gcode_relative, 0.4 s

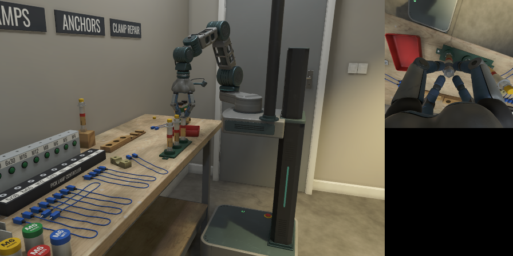R 325 263 155, 0 0 -100, 45 90 0, 32, tips 0 -26 158, 25 0 158, 0 26 157, -25 0 158. Base. Camera -161 1585 452, 30 -92 -26, -95 -32 1

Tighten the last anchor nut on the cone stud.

G91 G1 X-0.3 Y-0.5 Z0.2 A-0.1 B-0.1 C46.8 S32.2
